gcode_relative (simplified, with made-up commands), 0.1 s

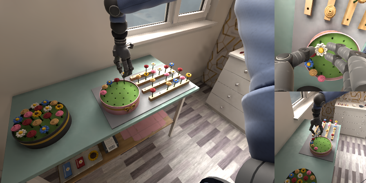R 778 -139 155, 0 0 -100, -91 -42 0, 26, tips 0 -24 176, 15 25 178, -15 23 177. Base. Camera 136 -30 595, 70 -22 -68, -30 -96 0

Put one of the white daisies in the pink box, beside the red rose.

G91 G1 X0.0 Y0.2 Z-8.2 A0.0 B0.0 C0.0 S10.6
